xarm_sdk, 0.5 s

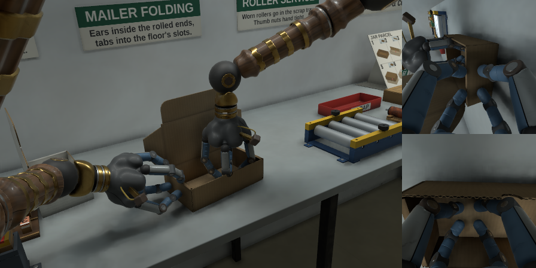R 611 -59 822, 3 0 -100, 59 80 2, 33, tips 0 -27 179, 29 -3 179, 0 26 179, -26 0 179. L 594 115 867, 12 -91 -39, -73 19 -66, 44, tips 0 36 179, 27 8 176, -9 -28 176, -36 1 179. Base. Camera -95 362 1283, 83 -41 -38, -47 -88 -8
right.set_servo_cartesian([610.7, -59.1, 821.8, 178.7, 1.4, 143.5])
right.set_gripper_position(145)
right.move_thumb(0.0, -26.6, 179.0)
right.move_index(28.6, -2.8, 179.0)
right.move_middle(0.0, 26.3, 178.8)
right.move_ring(-26.5, 0.2, 178.7)
left.set_servo_cartesian([594.4, 115.3, 866.9, -120.7, -40.2, -151.8])
left.set_gripper_position(190)
left.move_thumb(0.0, 35.5, 178.7)
left.move_index(27.0, 7.6, 175.9)
left.move_middle(-8.6, -27.8, 176.4)
left.move_ring(-36.3, 1.0, 179.3)
base.move(0.0, 0.0, 0.0)

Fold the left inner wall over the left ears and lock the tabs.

right.set_servo_cartesian([610.6, -61.2, 809.0, 177.9, 2.3, 143.7])
right.set_gripper_position(153)
right.move_thumb(0.0, -28.7, 181.0)
right.move_index(35.5, -7.8, 183.0)
right.move_middle(0.0, 26.1, 178.7)
right.move_ring(-26.7, 0.4, 178.7)
left.set_servo_cartesian([594.8, 115.0, 867.3, -121.0, -40.4, -151.5])
left.set_gripper_position(219)
left.move_index(34.5, 0.5, 178.6)
left.move_middle(-0.8, -34.7, 178.9)
left.move_ring(-34.7, -0.1, 179.0)
base.move(-0.1, 0.1, 0.0)
